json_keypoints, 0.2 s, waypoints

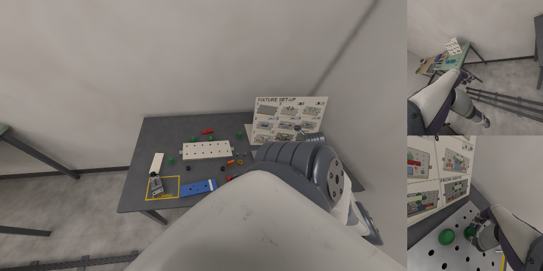R -12 -759 61, -1 -3 -100, -43 -90 3, 17, tips 15 27 124, 24 59 125, 6 59 124, -10 43 56, -22 42 51. L 332 511 484, 0 0 -100, -100 0 0, 96, tips 15 12 123, 21 -106 124, 4 -106 125, -13 -107 122, -28 -104 102. Base. Head -45 50. Camera 105 -54 722, 45 -45 -77, -71 -71 0
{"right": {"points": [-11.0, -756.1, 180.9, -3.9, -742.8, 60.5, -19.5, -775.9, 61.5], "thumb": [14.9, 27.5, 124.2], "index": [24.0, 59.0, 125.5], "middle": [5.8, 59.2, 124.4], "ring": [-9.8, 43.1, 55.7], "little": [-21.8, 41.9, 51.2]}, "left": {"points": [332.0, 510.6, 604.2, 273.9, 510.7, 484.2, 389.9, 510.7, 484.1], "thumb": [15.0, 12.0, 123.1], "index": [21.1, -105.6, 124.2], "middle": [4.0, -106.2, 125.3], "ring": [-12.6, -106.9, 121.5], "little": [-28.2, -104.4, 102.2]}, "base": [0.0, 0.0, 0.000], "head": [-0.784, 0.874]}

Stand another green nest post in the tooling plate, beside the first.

{"right": {"points": [-11.3, -751.4, 174.0, -6.2, -747.0, 53.6, -15.8, -767.3, 54.6], "thumb": [16.6, 39.2, 121.1], "index": [22.4, 51.2, 122.7], "middle": [5.5, 55.7, 123.5], "ring": [-9.9, 43.4, 55.3], "little": [-21.5, 41.9, 51.3]}, "left": {"points": [332.1, 510.9, 604.1, 274.1, 511.1, 484.1, 390.1, 511.0, 484.0]}, "base": [-0.1, -0.1, 0.001], "head": [-0.781, 0.874]}
